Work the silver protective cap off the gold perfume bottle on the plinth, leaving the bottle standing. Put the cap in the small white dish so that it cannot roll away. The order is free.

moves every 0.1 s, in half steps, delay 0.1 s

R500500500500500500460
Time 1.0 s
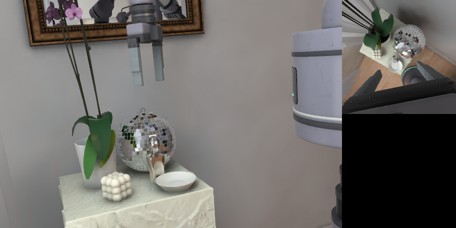C510 R487521482500600500542500591110e548402473

R499508497502506501460
R498520495505516504460
R499532493506522507460
R499538493507528508460
R497540492507532508475
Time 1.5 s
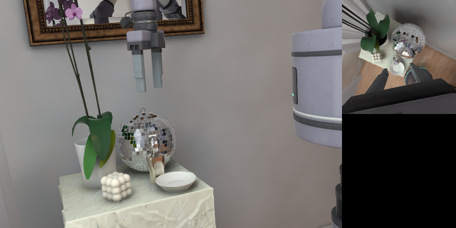C510 R487527481497600504554498584058e546403471

R498542490507532508500
R499542493507532508500
R499542493509530509500
R498542495509530509500
R498542495509532509500
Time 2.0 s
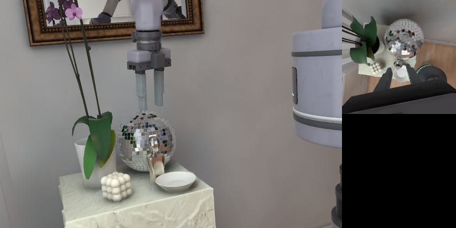C510 R486539479492599513577497564044e542409467

R497542497507532508500
R497542497507532508500
R498536499507528508500
R499526502506520507500
R501514503503510503500
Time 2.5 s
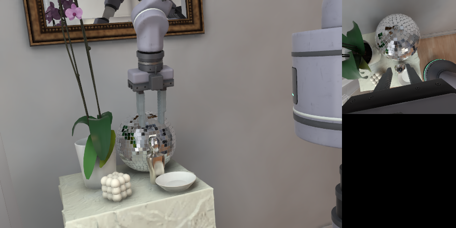C510 R486550478491597523592499539044e537417463

R500504500502504501500
hold
hold
R500504500
R500524500
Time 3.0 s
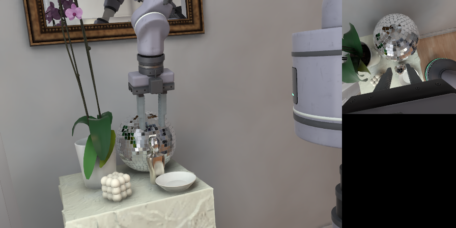C510 R486551479491597524593500536044e536418462

R498546499
R498562499
R500564500
R502552501
R500538500
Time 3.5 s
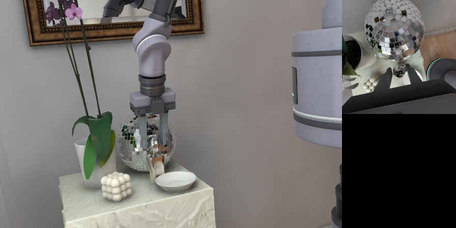C510 R485565478491597524593499536044e532429462

R500524500
R500516500
hold
hold
hold
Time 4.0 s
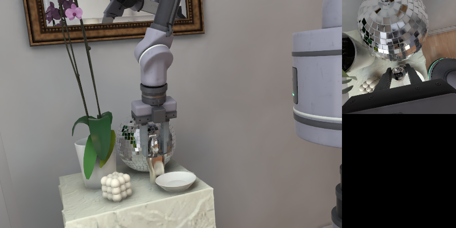C510 R485569478490597524593500536044e530434462

R500506500500500500460
R500506500500500500460
R500506500501500498460
R500510500501500498461
R501512503500500500500
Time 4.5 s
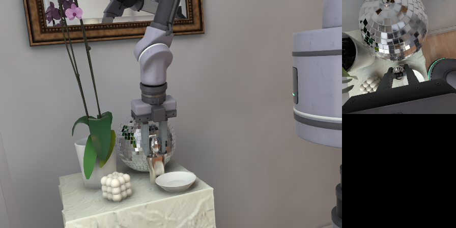C510 R485569478491597524593500536035e530433462

hold
R502510501
R501502503
R501494503
hold
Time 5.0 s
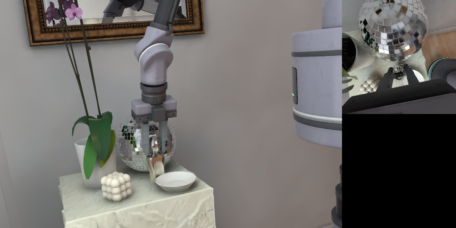C510 R485568478490597524593500537035e531433462

R500498500
hold
hold
R500498500500500500510
R500498500500500500509
hold
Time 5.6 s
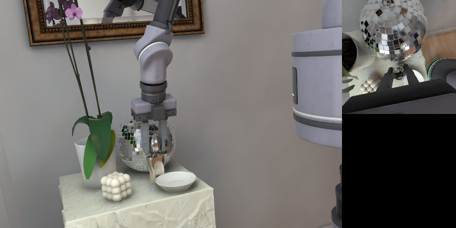C510 R485568479491597524593500536034e531432462

hold
R500498500
R500488500
R500478500
R500484500
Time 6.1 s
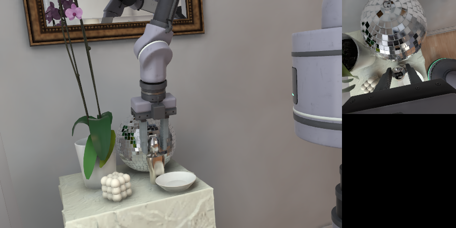C510 R485566479490597524593500536043e531431462

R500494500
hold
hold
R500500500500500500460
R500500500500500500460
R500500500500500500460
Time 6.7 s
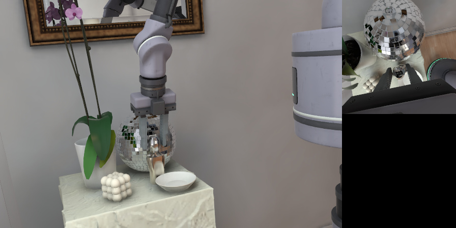C510 R485564478490597524593500536043e532429462

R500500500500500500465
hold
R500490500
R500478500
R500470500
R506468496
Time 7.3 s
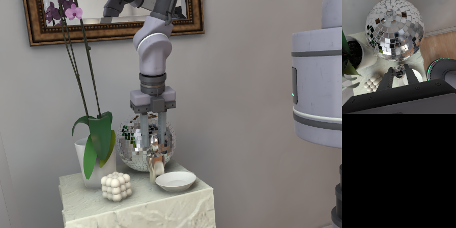C510 R485562478490597524593500536034e532427462

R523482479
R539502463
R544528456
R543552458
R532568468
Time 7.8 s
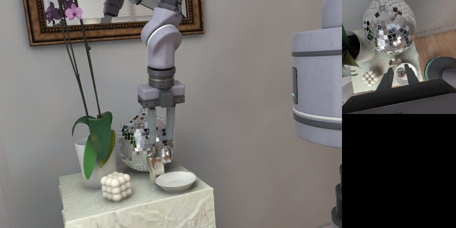C510 R493560472490596525593500536036e534423457

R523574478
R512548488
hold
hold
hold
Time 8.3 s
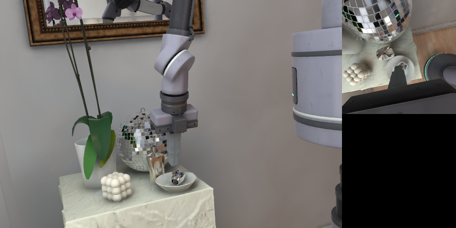C510 R498574466491597524593500536000e531433453

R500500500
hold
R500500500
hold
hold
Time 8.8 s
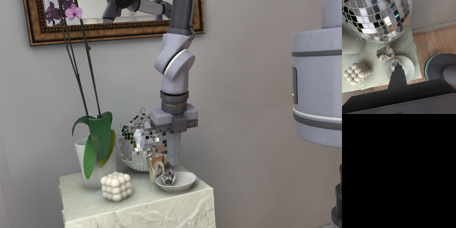C510 R498574466490597524593500536000e531433453

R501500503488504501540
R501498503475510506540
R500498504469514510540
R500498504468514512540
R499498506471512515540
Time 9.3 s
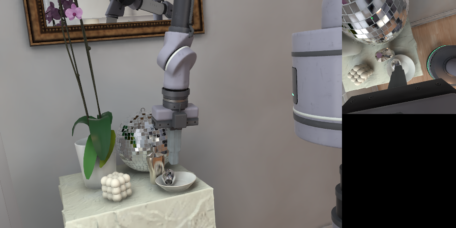C510 R498574467488599510595509529004e531431460

R501498507474512519519
R502498505477512521500
R499498506482512520500
R500498504490508513500
hold
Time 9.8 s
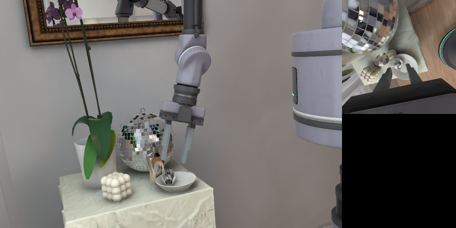C510 R498573468471595490594530514044e532430473

hold
hold
R491522500
R483542499500502500500
R482544496
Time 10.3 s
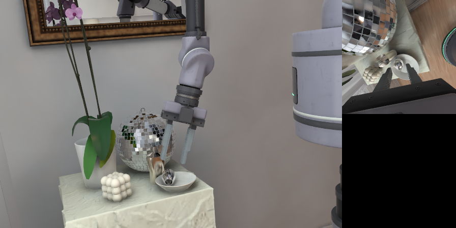C510 R497575469469594489594532512044e532432474

R486538496
R490528498
R494516499
R498508499
hold
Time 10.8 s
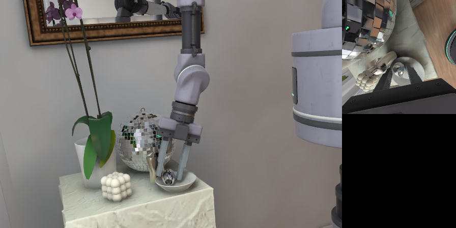C510 R494584468469595489594532512044e530441473

hold
R500500500500500500460
R500500500500500500460
R500500500500500500460
hold
R500500500500500500465
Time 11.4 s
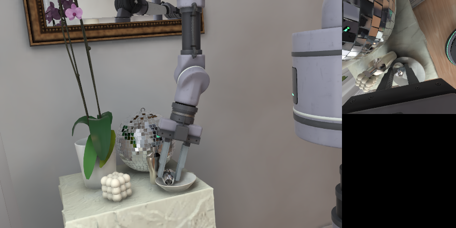C510 R494584468469594489594532512035e529442473

hold
R500498500
R502490501504498502500
R504482502510496502500
R504484500520492505500
R504490500527490508500
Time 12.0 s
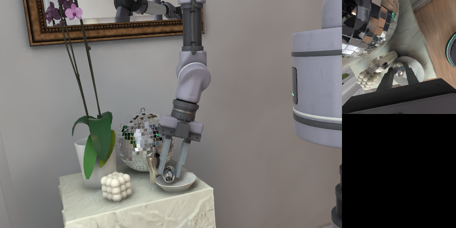C510 R494582468467594494593533516034e530439472

R504492502532490508500
R505492502534488507500
R504492502535488509500
R504492502535488509500
R504492500535488509500
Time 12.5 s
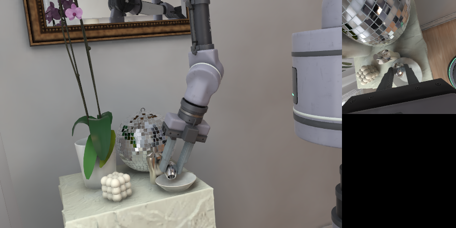C510 R495579468459590517587533536034e529438459

R504492500533488509500
R503492499533490509500
R503492499535490509500
R503492497535488509500
R502494495533488510500
